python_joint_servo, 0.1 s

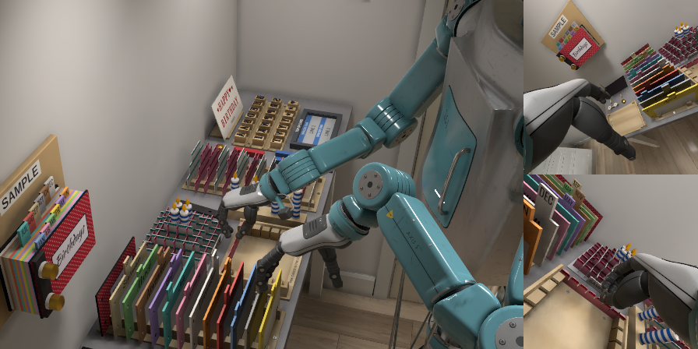R joints 23 13 -45 86 -15 -69 64, 505 -125 66, 13 -2 -99, 96 -25 13, 7, tips 15 36 125, 24 58 125, 7 58 125. L joints 40 59 -48 139 35 -88 64, 390 230 267, 0 0 -100, -100 0 0, 96, tips 15 12 123, 21 -106 124, 4 -106 125. Torso joints 436. Base. Camera 480 1007 1016, -2 -82 -57, -100 0 3
right.servo_j([0.408, 0.231, -0.786, 1.508, -0.263, -1.200, 1.118])
right.gripper.move(0.007)
right.move_thumb(0.015, 0.036, 0.125)
right.move_index(0.024, 0.058, 0.125)
right.move_middle(0.007, 0.058, 0.125)
left.servo_j([0.698, 1.025, -0.841, 2.422, 0.612, -1.544, 1.116])
left.gripper.move(0.096)
left.move_thumb(0.015, 0.012, 0.123)
left.move_index(0.021, -0.106, 0.124)
left.move_middle(0.004, -0.106, 0.125)
torso.move(0.436)
base.move(0.000, 0.000, 0.000)

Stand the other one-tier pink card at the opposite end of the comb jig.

right.servo_j([0.429, 0.267, -0.771, 1.660, -0.206, -1.332, 1.063])
left.servo_j([0.700, 1.025, -0.840, 2.424, 0.614, -1.547, 1.116])
